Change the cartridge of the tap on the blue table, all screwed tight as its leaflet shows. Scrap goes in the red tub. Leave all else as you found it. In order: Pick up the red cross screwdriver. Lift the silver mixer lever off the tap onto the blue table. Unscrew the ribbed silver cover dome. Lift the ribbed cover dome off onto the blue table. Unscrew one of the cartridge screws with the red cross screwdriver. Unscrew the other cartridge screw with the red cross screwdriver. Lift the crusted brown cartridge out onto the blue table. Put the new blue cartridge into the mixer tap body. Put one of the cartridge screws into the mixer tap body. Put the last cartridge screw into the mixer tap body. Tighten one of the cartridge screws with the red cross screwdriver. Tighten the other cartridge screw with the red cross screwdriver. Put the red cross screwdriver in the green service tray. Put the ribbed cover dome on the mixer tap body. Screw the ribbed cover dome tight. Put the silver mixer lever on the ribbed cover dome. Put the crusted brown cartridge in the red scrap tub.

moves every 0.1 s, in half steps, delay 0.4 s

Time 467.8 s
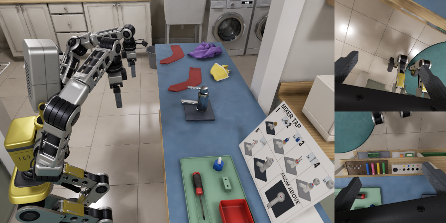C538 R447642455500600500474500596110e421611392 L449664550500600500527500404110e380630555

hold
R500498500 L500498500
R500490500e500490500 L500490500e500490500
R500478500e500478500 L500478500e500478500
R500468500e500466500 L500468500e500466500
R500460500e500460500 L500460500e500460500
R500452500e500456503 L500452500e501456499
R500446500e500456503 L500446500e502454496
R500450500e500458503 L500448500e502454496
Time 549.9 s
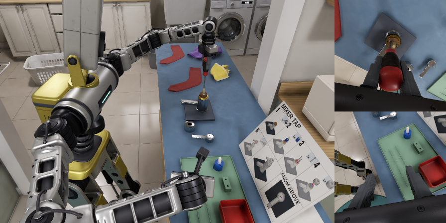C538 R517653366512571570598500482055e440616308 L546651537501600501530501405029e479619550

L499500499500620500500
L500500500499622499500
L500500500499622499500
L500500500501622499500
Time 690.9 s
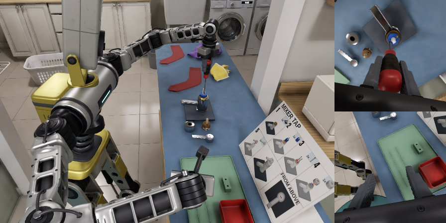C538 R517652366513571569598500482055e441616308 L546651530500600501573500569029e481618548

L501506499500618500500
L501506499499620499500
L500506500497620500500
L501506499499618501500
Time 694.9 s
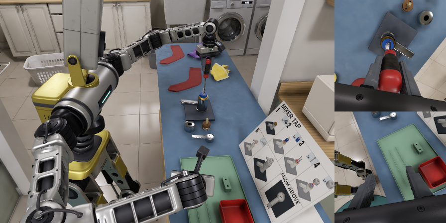C538 R517652366512571569598500482055e441616308 L547651530500600498410500456029e480619549

L500500500500380500500e500496500
L500500500500378500500
L500498500500378500500
L500500500500378500500
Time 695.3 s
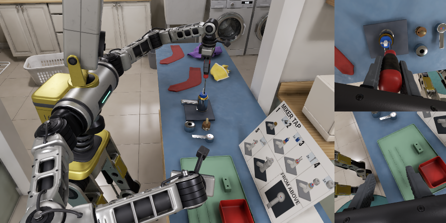C538 R517652366512571569598500482055e441616308 L547651530501600499468500405029e480619549

L500500500500378500500e501496499
L500500500499380499500
L500498500499380499500
L499500499500386500500
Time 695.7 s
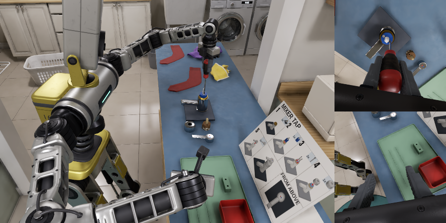C538 R517652366513571569598500482055e441616308 L547651530501600501562500422029e480618549

L500506500500426500500
L500510500500480500500
L500508500499546499500
L500508500499596499500e496500504
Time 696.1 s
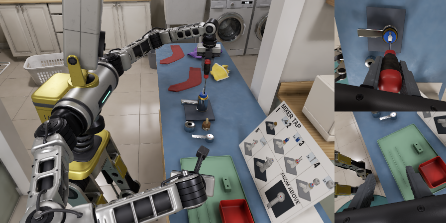C538 R517652366512571569598500482055e441616308 L547651530501600501600499498029e480618549

L503506500500618500500e493498504
L503506500500622500500
L501506499500624500500
L501506499499624499500
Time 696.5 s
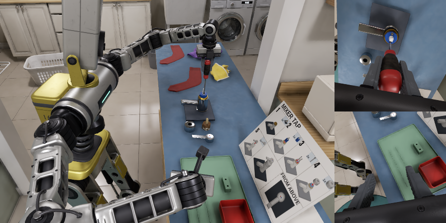C538 R517652366513571569598500482055e441616308 L546651530500600502600500506029e481619549

L501506499499624499500
L501506499497624500500e494496503
L501506499499624501500
L501506499499624501500
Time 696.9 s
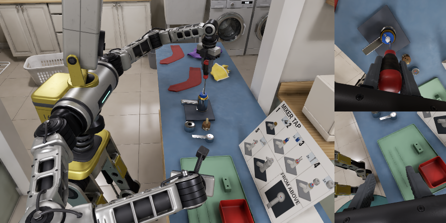C538 R517652366513571569598500482055e441616308 L546652530501600502561500421029e480619549

L501506499499624499500
L500506500497624500500
L500506500497624500500
L500506497500624500500e501496499
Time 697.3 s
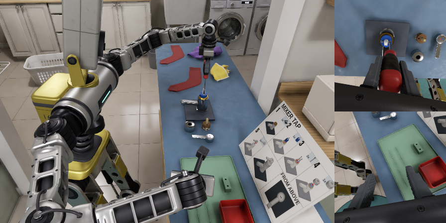C538 R517652366513571569598500482055e441616308 L547652530501600500488500401029e480618549

L500506497500624500500
L499506499500624500500
L500506500499624501500
L500506500499624501500
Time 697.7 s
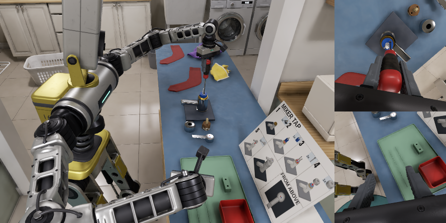C538 R517652366513571569598500482055e441616308 L547652530501600499410500457029e480619549

L500506500500624500500e500496500
L500506500500624500500
L500506500500624500500
L500506500499616501500
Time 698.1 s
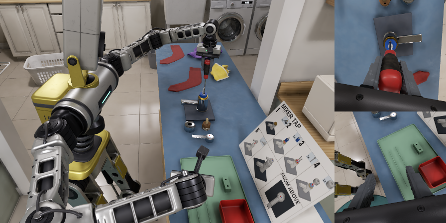C538 R517652366513571569598500482055e441616308 L547652530499600499410500543029e481619549

L500506500499574501500
hold
L500506500500506500500
hold
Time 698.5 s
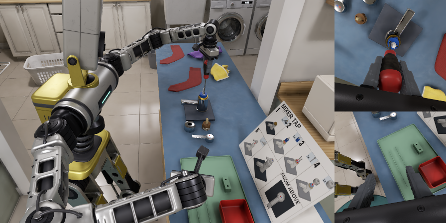C538 R517652366513571569598500482055e441616308 L546652530499600501476499597029e481618548

hold
L501500501
L501496501499494501500
L500494500500452500500
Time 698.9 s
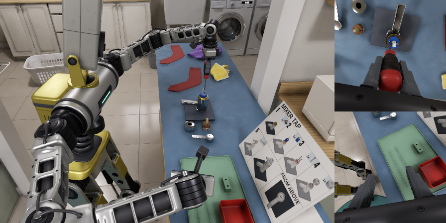C538 R517652366513571569598500482055e441616308 L546652530499600501497499600029e481618548

L499496499500406500500e494494503
L497498500500384500500
L500498500500380500500
L500502500500378500500
L500500500500378500500
